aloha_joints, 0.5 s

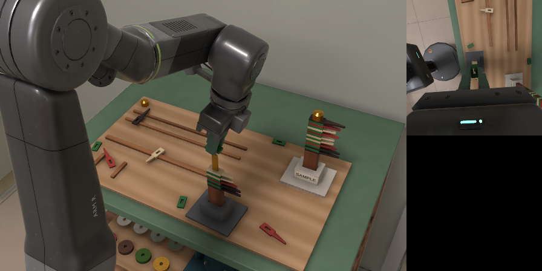R joints 11 20 91 15 69 88, 468 -88 1043, 7 24 -97, 97 -25 0, 16. Torso joints 447. Base. Camera -165 -300 1655, 70 26 -66, 31 -95 -4
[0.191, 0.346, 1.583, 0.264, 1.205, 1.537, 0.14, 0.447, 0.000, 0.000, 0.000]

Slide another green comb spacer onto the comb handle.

[0.192, 0.357, 1.592, 0.266, 1.185, 1.530, 0.00, 0.447, 0.000, 0.000, 0.000]
